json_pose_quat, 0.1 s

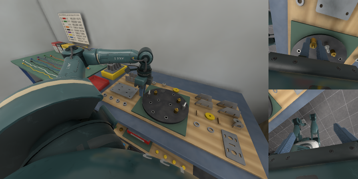R 303 -180 344, 0 0 -100, 0 -100 0, 110. L 370 323 99, -1 0 -100, 94 35 -1, 19. Base. Head 49 40. Camera 85 64 444, 50 58 -64, 76 -65 0
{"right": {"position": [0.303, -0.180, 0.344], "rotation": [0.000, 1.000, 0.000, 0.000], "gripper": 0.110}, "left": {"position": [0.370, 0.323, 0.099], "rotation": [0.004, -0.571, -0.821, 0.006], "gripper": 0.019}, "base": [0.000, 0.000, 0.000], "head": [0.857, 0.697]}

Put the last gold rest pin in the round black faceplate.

{"left": {"position": [0.396, 0.283, 0.097], "rotation": [0.001, -0.572, -0.820, 0.005], "gripper": 0.010}}
